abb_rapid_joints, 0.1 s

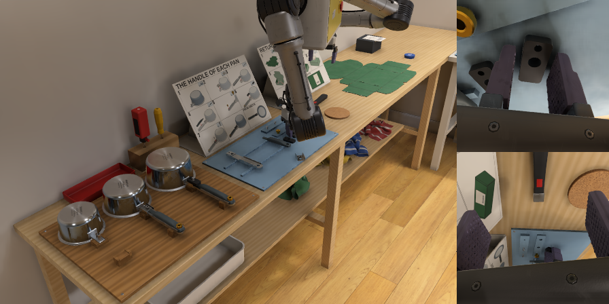R joints -67 18 46 133 57 -84 -105, 29 -464 182, 1 14 -99, -100 6 0, 94. L joints -18 7 -68 104 -14 -90 20, 48 -50 13, 0 1 -100, -74 -67 0, 33. Torso joints 591. Base. Camera -321 1497 865, 34 -79 -51, -93 -37 -4
T_ROB_R: MoveAbsJ [-66.6,18.1,46.5,133.2,57.0,-84.0,-104.6], vmax, fine, tool0;
T_ROB_R: g_MoveTo 94.0;
T_ROB_L: MoveAbsJ [-18.4,7.2,-68.3,103.5,-14.5,-90.3,19.9], vmax, fine, tool0;
T_ROB_L: g_MoveTo 33.4;
Set_torso [590.8];
Set_base [0.0,0.0,0.0];

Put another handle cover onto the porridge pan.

T_ROB_L: MoveAbsJ [-18.4,7.2,-68.3,103.1,-14.4,-89.9,20.0], vmax, fine, tool0;
Set_base [0.0,0.1,0.0];
